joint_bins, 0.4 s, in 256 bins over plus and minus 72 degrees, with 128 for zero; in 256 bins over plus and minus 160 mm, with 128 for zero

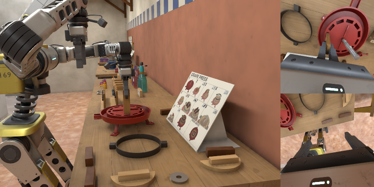R joints 128 71 -83 127 -51 115 -114, 260 -270 372, 0 0 -100, 0 -100 0, 110. L joints 94 13 -88 89 -86 93 77, 431 -7 200, 0 0 -100, -1 100 0, 11. Torso joints 400. Base. Camera 349 -1135 445, 13 97 -22, 99 -14 -3

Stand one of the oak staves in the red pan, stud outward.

128 128 128 128 128 128 128 255 124 129 125 130 123 123 128 0 128 128 128 128
